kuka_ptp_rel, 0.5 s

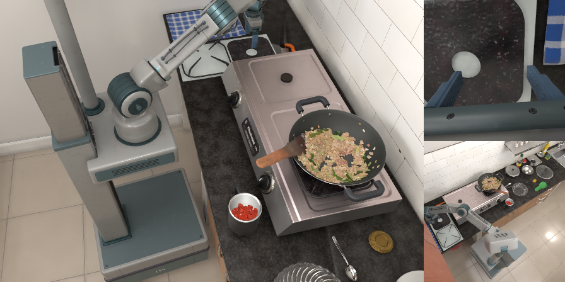R joints -14 64 41 58 -38 71 56, 628 354 44, -1 -1 -100, 10 99 -1, 92. Torso joints 488. Base. Camera 36 -909 1100, 19 58 -79, 95 -32 -1

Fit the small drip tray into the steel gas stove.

PTP_REL {A1 -1.00, A2 0.88, A3 -0.38, A4 -0.66, A5 -0.09, A6 -0.39, A7 0.47}
